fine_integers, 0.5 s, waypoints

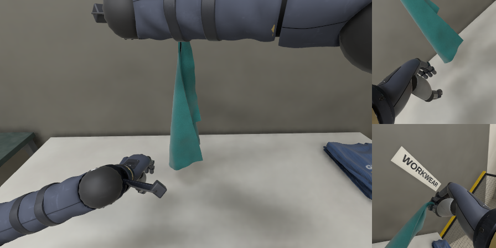R 652 -1 1391, 68 -35 -64, 56 -30 77, 0, tips 16 40 125, 21 55 127, 4 50 127, -12 47 121, -28 49 109. L 497 120 1003, 26 -4 -97, -96 14 -26, 47, tips 15 -16 124, 21 -78 126, 4 -78 125, -13 -79 122, -28 -80 109. Base. Head 0 33. Camera 139 0 1439, 84 0 -54, 0 -100 0
65223,-88,139108,19962,12026,5726,0,1551,4025,12493,2085,5463,12680,415,4997,12704,-1237,4677,12141,-2756,4920,10905,49726,12006,100325,-19304,22359,-2938,4654,1528,-1607,12419,2088,-7765,12562,385,-7756,12529,-1289,-7867,12184,-2751,-7996,10901,0,0,0,-2,5758

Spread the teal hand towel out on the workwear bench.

65207,-91,139129,19967,12019,5732,0,2035,8047,10181,1837,2897,11519,515,3578,11894,-1232,4695,12109,-2771,4995,10903,49718,12002,100329,-19304,22358,-2938,4630,1533,-1608,12421,2083,-7726,12560,388,-7763,12525,-1286,-7873,12180,-2747,-8015,10899,1,0,-1,-2,5760
